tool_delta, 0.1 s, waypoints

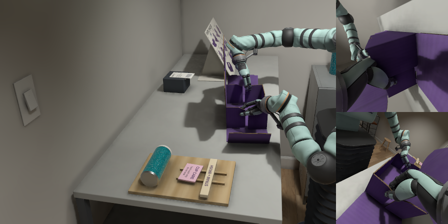R 325 578 1460, 24 97 -3, -13 0 -99, 2, tips 13 32 105, 17 47 105, 3 47 106. L 257 598 1238, -81 54 24, -24 7 -97, 0, tips 9 -37 103, 17 -46 105, 0 -45 106. Base. Camera 666, -2 42 91, 100 5 0

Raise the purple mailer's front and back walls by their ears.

R504487476500501500512t500492500i500508500m499508500 L504501503499500501500t508470482i499521488m504514493 B500500500
